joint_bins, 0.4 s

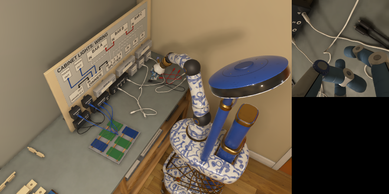R joints 17 22 -19 104 51 45 96, 568 -187 114, 52 18 -83, -79 -25 -55, 24, tips 0 29 102, 13 8 146, -14 8 147. Torso joints 477. Base. Camera -140 899 1360, 38 -54 -76, -82 -57 0

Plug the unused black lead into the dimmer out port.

152 151 136 129 154 124 80 42 128 128 128 128 128 128 128 128 128 128 128 128 128
